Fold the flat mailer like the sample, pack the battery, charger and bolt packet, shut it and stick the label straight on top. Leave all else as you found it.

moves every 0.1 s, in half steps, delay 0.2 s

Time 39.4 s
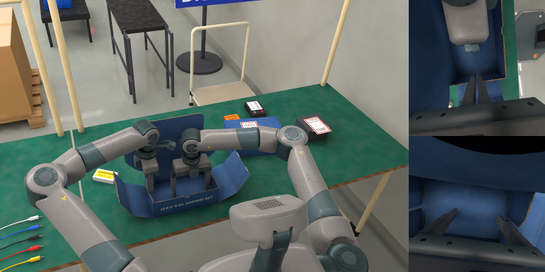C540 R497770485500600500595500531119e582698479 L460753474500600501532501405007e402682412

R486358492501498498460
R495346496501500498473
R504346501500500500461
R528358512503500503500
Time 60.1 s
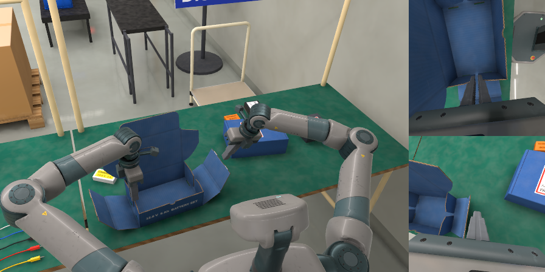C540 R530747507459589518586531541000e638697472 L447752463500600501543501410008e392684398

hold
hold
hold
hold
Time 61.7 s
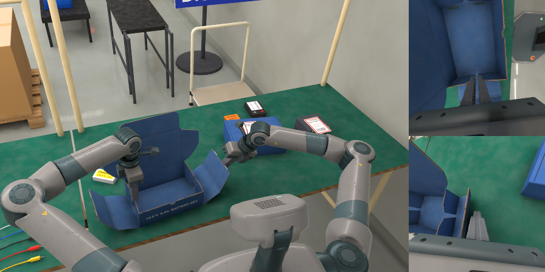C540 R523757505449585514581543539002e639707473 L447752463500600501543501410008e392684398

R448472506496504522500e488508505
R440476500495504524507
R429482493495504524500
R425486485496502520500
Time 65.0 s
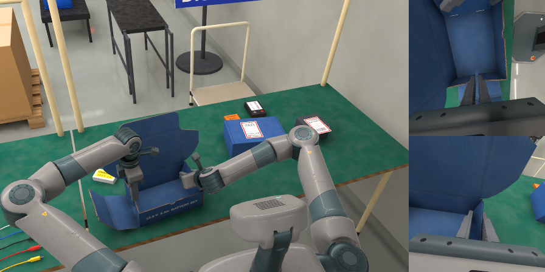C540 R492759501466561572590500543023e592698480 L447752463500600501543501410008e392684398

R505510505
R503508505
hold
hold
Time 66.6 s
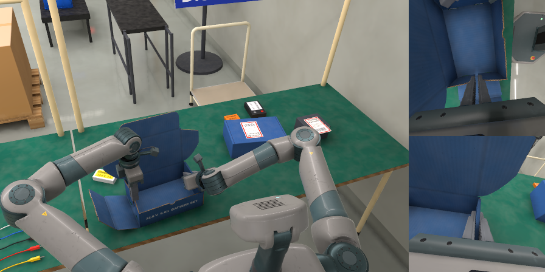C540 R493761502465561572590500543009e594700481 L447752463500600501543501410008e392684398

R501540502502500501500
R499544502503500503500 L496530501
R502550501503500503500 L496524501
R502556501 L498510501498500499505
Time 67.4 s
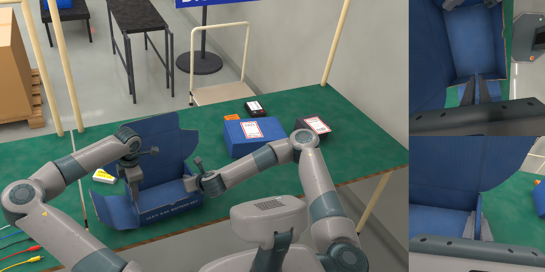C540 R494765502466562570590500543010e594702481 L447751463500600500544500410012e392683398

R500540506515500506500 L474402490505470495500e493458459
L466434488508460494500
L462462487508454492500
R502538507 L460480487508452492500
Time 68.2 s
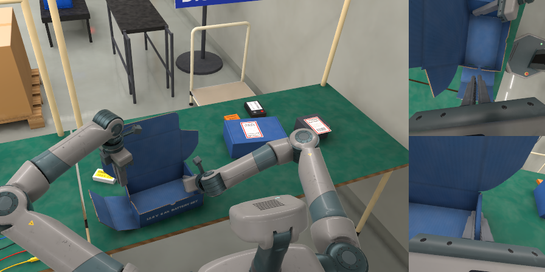C540 R493765502466563570590500544010e594701481 L438730460505600508573502432006e387678384

R500488508 L461494485510452493504
L461494483511450491496
L461494485511450491500e481510449
L461496485511450491500
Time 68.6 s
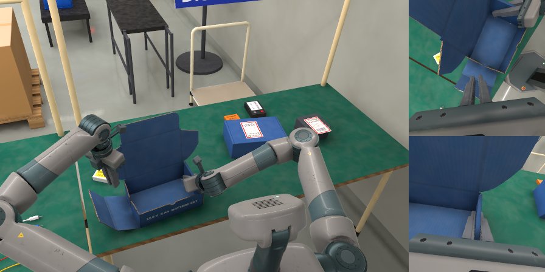C540 R493764502465562571590500544010e594701481 L431730458506599515588502453003e383680375

L460496487508452492500
L461498485508450492495
L460496487508450492500
L460496487510450493500
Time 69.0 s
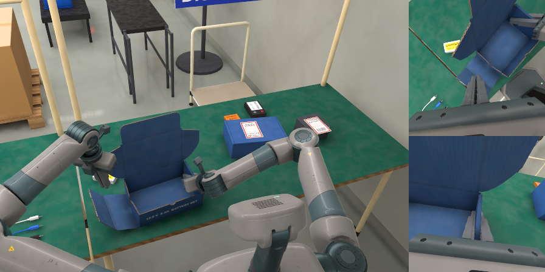C540 R493763502465560572590500544010e594701481 L424729456506597522598499479000e380682367

L458496486510450493500
L458496486510452493500
L459498484509452490500
L459502484509452490500
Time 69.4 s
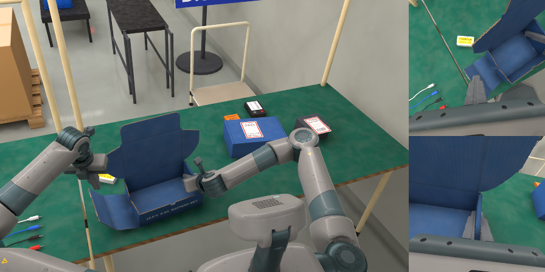C540 R493763502465560572590500544010e594701481 L419729454504596528600495502000e379685362

L459512484510452488500
L461530485512454487500
L468566489512464480500
L479600492513476477500e486564434
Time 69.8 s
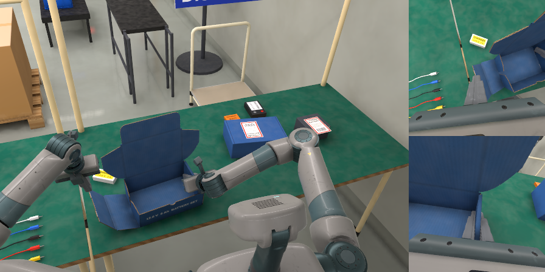C540 R493764502465560572590500544010e594701481 L412729452501594534595489528000e377689355

L491628495514488473500
L506636502514496471500
L537626515514500471500
L565604527514500471500
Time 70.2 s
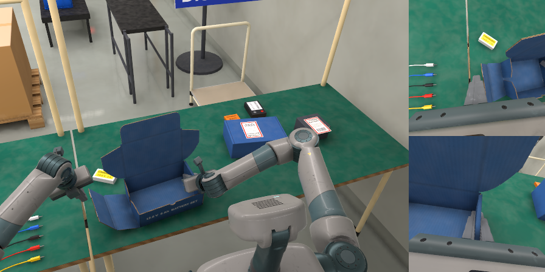C540 R493764502465560572590500544010e594701481 L407745450507591541587474542000e374701343

L563568526
L543534516508500488500
hold
hold
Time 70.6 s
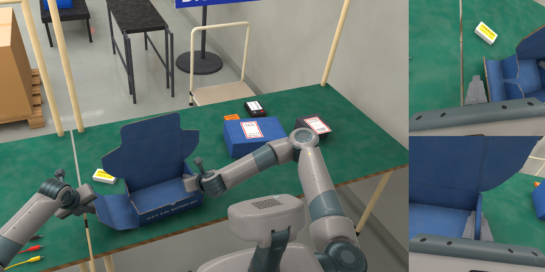C540 R493764502465560572590500544010e594701481 L414760454519586547583460540000e374705342

hold
L502498501
L504496501
L510484507501498498500
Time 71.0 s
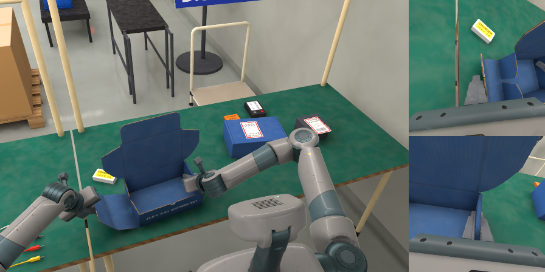C540 R493764502465560572590500544010e594701481 L416762454521585548582458539000e374706342

L521468514503496497510
L526454520505496495508
L525450522506496493517
L520456526509498490500
L517462530512496487539
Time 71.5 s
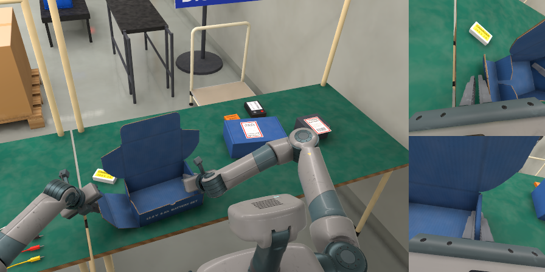C540 R493764502465560572590500544010e594701481 L419757457522584550580456540006e374704344

L525472538515496483500
L538476542516496482507e501492517
L551480548516498482500
L557482547515498485500
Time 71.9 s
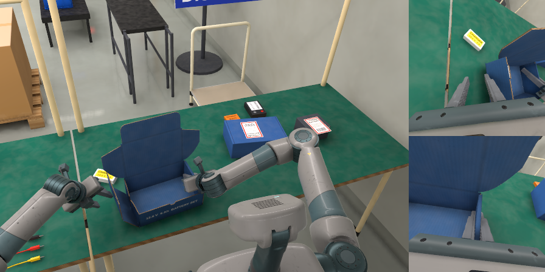C540 R493764502466560572590500543010e594701481 L421752461525580555577449539046e374704345

L546488536509498490500
hold
hold
hold
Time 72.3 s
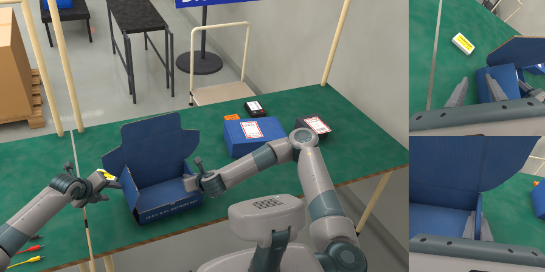C540 R494764502466560572590500543010e594701481 L429749468532573561571439535053e374702350

L502498501
R499502502
L505498504502498501500
L528494520506496500500
L552488536510494501500
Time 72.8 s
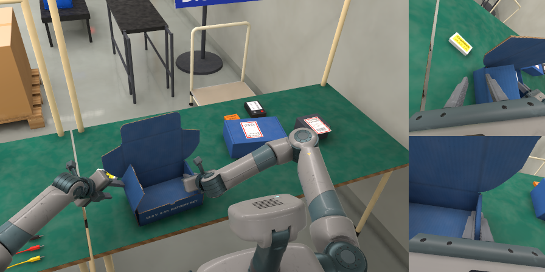C540 R494764502466560572590500543010e594701481 L430749469532572561571439535053e374702350

L565488543513492504500
L564490539512490510500
L553494527509490521500e514466568
L538498519503490534504
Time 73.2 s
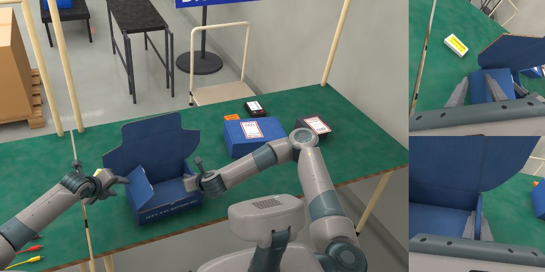C540 R494764502466560573591499542010e594701481 L435748473530570565570438535053e375701354

L523502513500490544500
L514508510497490547500
L510516509497490549500
L507522506498490549500
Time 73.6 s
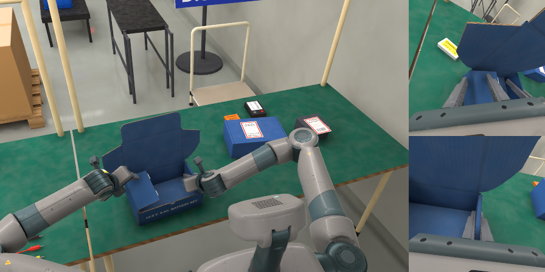C540 R494764503466560572590499543010e594701481 L442748477514572568578450537057e378693368

L505526505498492549500e543466599
L501526502498494549497e546468596
L498526501498494551497e548470597
L498526499498496549494e547478592
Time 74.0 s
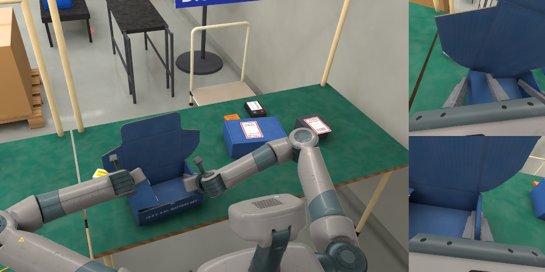C540 R494764503466560572590500543010e594701481 L443750478494573568586469541058e382689379

L494528498502498544500e544492581
L494532498505498535492
L488530497510500524500
L488532497510500515490
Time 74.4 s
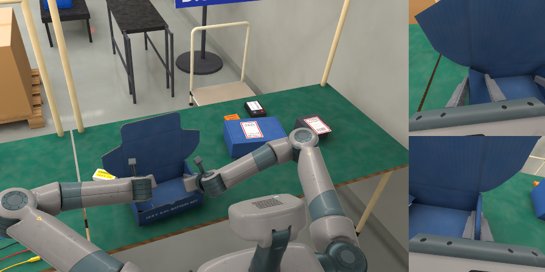C540 R494764503466560572590500543010e594701481 L442755478473569567590492544049e389685393

L485528496
L487526494505498504490
L488518497502498501490
L492514498500498500490
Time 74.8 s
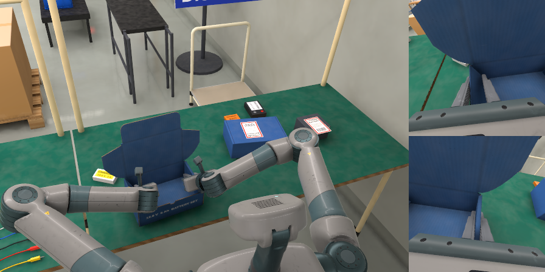C540 R494764503466560572590500543010e594701481 L441759478466562571590500543032e391689398

L492510498498498499490
L492508498498498499491
L492506498
hold
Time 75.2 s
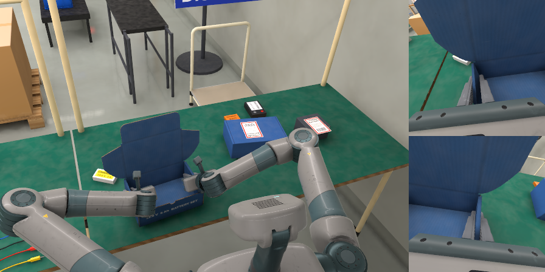C540 R494764503466560572590499543010e594701481 L439761477466561571590500543016e389691396

L496504499
L496504499499498502497
hold
hold
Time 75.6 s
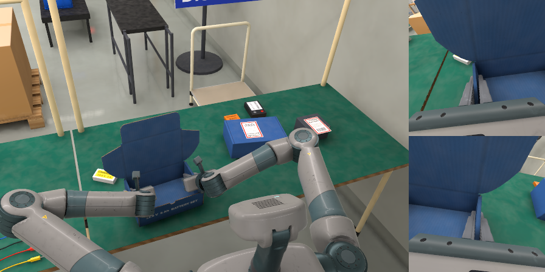C540 R494764503466560572590500543010e594701481 L438761477466562571590499543011e389691395

hold
hold
hold
hold
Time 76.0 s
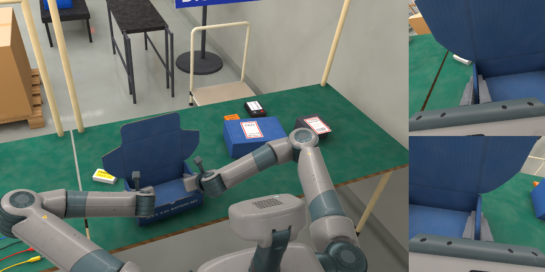C540 R494764503466560572590500543010e594701481 L438761477466561571590500543010e389691395

L498514499502498501500
L500524500504498501500
L500536500503498503500e505524520
L501542498503500503500e503526518
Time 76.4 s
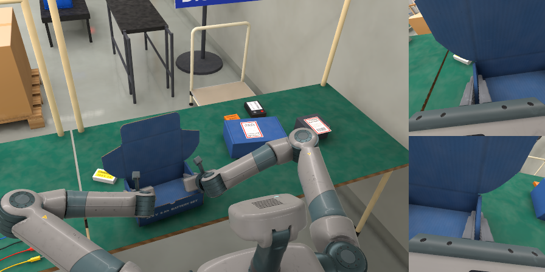C540 R494764503466560572590500543010e594701481 L438761477466561572590500543010e389692396

L501546498503500503500
L501552498505500504500
L498548499
hold
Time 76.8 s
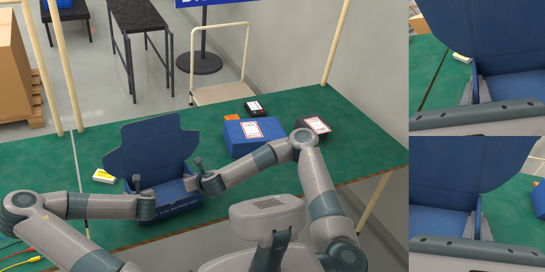C540 R494764503466560573590500543010e594702481 L438764477466561571590500543011e389693397

hold
hold
L496540501512498508500
hold
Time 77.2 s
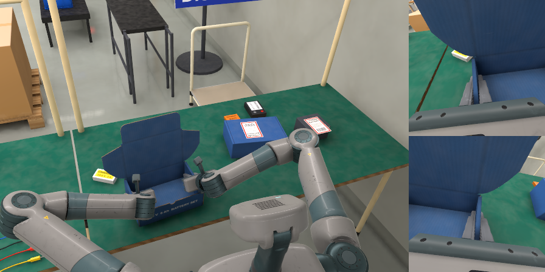C540 R494764502466560573591499542010e594702481 L439765477467562571590499543010e389693396

hold
hold
L492542498
hold
L490542497512498508497
L490544497
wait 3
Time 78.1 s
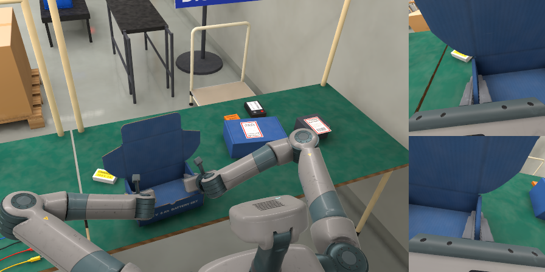C540 R494764502467560573591499542010e594702481 L439765477467562571591499542010e389693396

L490528497510496507500
L492510498
L492490498e502506507
L496474501512498510497e504496507
L495470503514498508497e503494505
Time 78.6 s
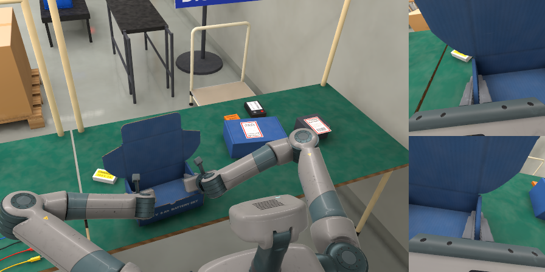C540 R494764503466560573591499542010e594702481 L439765477467563570590499543010e389693396

L497472503514498508497
hold
hold
hold
